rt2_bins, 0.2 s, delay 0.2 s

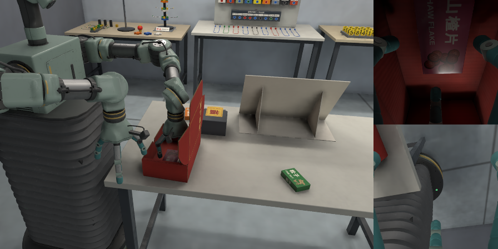R 425 -252 938, 0 0 -100, -60 -80 0, 142, tips 0 -82 146, 71 41 147, -71 41 147. L 534 -18 827, 0 0 -100, -87 -49 0, 103, tips 0 61 147, 52 -30 146, -50 -29 146. Base. Camera 771 -877 1469, -19 84 -50, 97 23 1

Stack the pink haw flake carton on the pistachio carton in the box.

0 128 128 128 128 128 128 0 128 128 128 128 128 128 128 128 128 127 128 145 128 128 128 72 128 128 128 128 128 128 128 128 128 128 128 128
